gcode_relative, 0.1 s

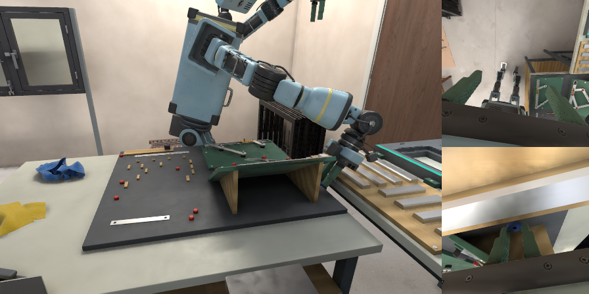R 397 -615 53, -49 -13 -86, 26 -96 0, 21. L 483 16 556, 0 0 -100, 0 -100 0, 110. Base. Camera 125 -1324 445, -6 92 -38, 100 6 0

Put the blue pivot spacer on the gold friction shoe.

T1 G91 G1 X0.6 Y0.0 Z1.0 A0.0 B0.0 C0.0 S0.0
